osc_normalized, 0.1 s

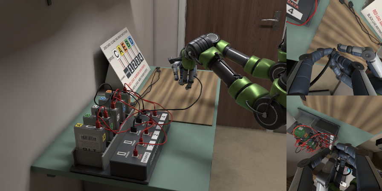R 495 -195 178, 20 72 -66, -87 -17 -45, 18, tips 0 -19 145, 12 14 146, -12 19 145. L 487 -182 182, 22 -31 -93, 38 -85 37, 12, tips 0 2 142, 12 -12 143, -12 -42 147. Base. Camera 332 1050 690, 23 -87 -43, -97 -25 -2

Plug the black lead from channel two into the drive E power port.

[-0.002, -0.029, -0.005, 0.000, 0.000, 0.000, 0.00, 0.000, -0.041, 0.001, 0.000, 0.041, 0.000, 0.000, 0.045, -0.001, 0.000, 0.000, 0.000, 0.000, 0.000, 0.000, 1.00, 0.000, 0.000, 0.000, 0.000, 0.000, 0.000, 0.000, 0.000, 0.000, 0.000, 0.000, 0.000]
